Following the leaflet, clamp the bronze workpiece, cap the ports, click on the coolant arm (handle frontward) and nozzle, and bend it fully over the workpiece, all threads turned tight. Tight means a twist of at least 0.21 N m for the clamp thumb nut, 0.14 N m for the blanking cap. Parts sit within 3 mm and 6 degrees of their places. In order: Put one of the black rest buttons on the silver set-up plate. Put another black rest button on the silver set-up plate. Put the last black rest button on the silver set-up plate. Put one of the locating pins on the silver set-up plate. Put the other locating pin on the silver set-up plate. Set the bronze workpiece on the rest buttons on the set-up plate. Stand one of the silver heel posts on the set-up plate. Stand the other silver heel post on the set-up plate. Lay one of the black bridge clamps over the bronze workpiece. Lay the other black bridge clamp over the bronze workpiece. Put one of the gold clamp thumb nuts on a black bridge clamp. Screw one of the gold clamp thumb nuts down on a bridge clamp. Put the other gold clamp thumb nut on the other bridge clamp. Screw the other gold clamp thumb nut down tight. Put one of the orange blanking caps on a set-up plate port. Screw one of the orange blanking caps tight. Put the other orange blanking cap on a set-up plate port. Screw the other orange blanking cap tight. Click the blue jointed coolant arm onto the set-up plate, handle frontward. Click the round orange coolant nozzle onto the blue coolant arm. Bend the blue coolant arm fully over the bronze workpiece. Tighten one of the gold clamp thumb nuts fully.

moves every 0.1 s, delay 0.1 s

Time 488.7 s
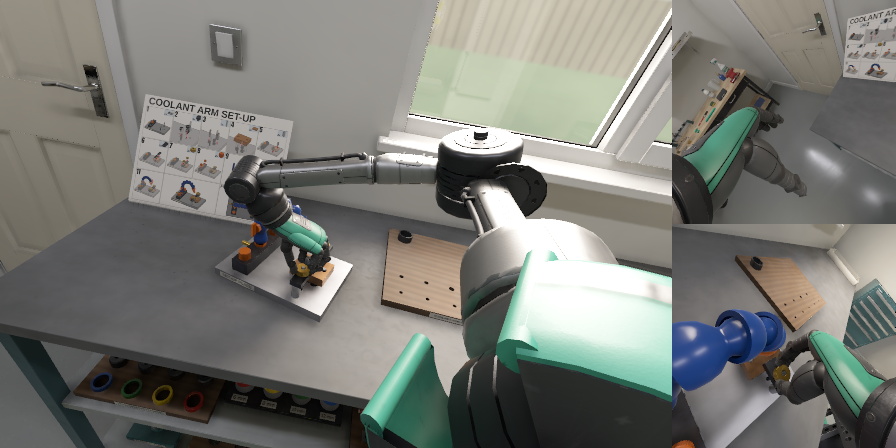C533 R498606363500600501599499515016t510530623i524558624m508564626r490541557l479541551e549535337 L411504303501600500580500440096t515512623i521394624m504394625r487393622l472396602e424511224 E447526

R501499497499499501500t509520494i499493498m499487495r500501500
R501499498499497501500t498500500i500499500m501500500r500499500l500499500
R501499498500494500500t498498500i499499500m502502500
R501500498500493500500t498498500i499500499m501502500r500499500
R501500498500493500500t499498499i499501499m501502499
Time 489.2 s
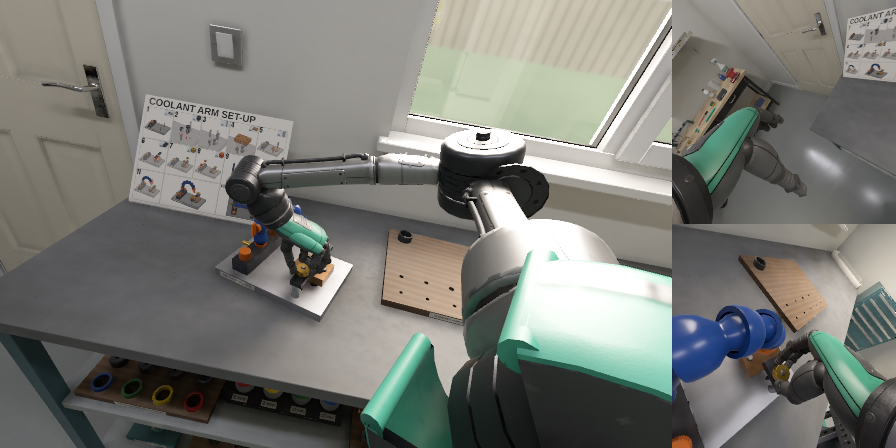C533 R498606363500600500598500519020t511528624i525560625m506565626r490541556l478541551e550535337 L411503303501600500580500439096t515512623i521394624m504394625r487393622l472396602e424511224 E447526

R501499499500493500500t499498500i499502500m501503500
R500499499500489500500t502493500i500509500m501507500r500499502l500500503
R500499499500483500500t503495501i500511501m500505500r500499506l501499503
R500500499500475500500t504497500i499510500r500499505l501499506
R500500500500467500500t503500500i499504500m499500499l501500504
